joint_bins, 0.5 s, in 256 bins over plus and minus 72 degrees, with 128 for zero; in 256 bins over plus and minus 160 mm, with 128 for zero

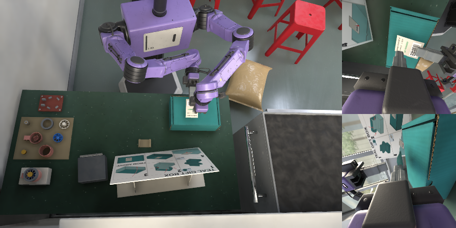R joints 112 -5 73 109 -18 152 -29, 464 51 145, 93 -29 -23, -22 6 -97, 0. L joints 118 16 79 74 -25 -117 -11, 531 39 187, 0 0 -100, -96 29 0, 0. Torso joints 608. Base. Camera 846 -299 1214, -30 20 -93, 30 95 11

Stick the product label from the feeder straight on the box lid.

129 127 127 128 130 126 130 0 128 128 128 128 128 128 128 1 128 128 128 128
